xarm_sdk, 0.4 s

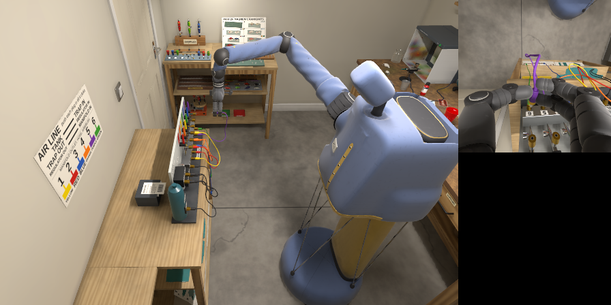R 707 -513 1033, 5 13 -99, 2 99 13, 4, tips 0 -15 157, 15 10 160, -15 12 160. Base. Camera 658 934 2076, -1 -73 -69, -100 2 0
arm.set_servo_cartesian([706.5, -513.4, 1033.3, 172.5, 2.5, 178.6])
arm.set_gripper_position(20)
arm.move_thumb(0.0, -14.6, 157.4)
arm.move_index(15.2, 10.3, 160.3)
arm.move_middle(-15.2, 12.4, 160.0)
base.move(0.0, 0.0, 0.0)

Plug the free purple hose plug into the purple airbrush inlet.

arm.set_servo_cartesian([760.9, -512.2, 1029.3, 184.4, -1.4, 184.7])
arm.set_gripper_position(0)
arm.move_thumb(0.0, 1.4, 147.0)
arm.move_index(15.2, -4.9, 150.9)
arm.move_middle(-15.2, -2.7, 151.3)
base.move(-0.1, -0.1, -0.1)
